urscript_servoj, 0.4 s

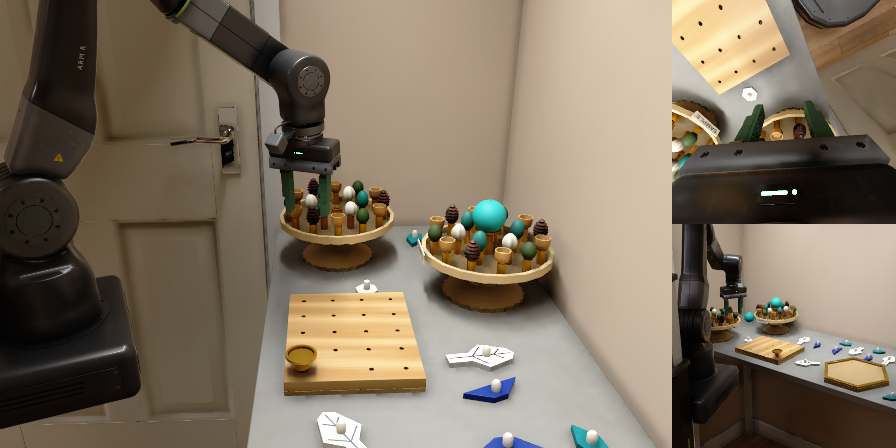R joints -10 27 99 4 51 -39, 486 22 177, 5 6 -100, -73 69 1, 53. Torso joints 469. Base. Camera 149 -915 559, 35 85 -39, 92 -39 -1
servoj([-0.1756, 0.4686, 1.7308, 0.0702, 0.8837, -0.6796])
rq_move(131)
set_torso([0.469])
set_base([0.000, 0.000, 0.0000])

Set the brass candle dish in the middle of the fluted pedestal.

servoj([0.0179, 0.4822, 1.8397, 0.0476, 0.7868, -0.8165])
